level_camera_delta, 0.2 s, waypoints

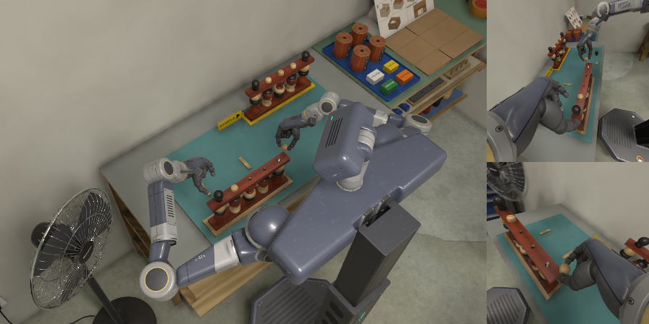R 165 1430 1075, -15 92 -37, -92 1 39, 11, tips 16 29 124, 15 65 125, 7 45 63, -10 43 56, -22 42 51. L -101 1295 826, 39 91 -11, -28 1 -96, 35, tips 15 -13 124, 15 -82 125, 6 -43 74, -10 -40 66, -21 -39 60. Base. Camera 1650, 1 82 57, 100 -1 0

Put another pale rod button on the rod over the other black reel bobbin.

R464487463499499500489t501506499i501495499m500499502r500500502l501499502 L500500500500500500501t500501500i500500500m500500500r500500500l500500500
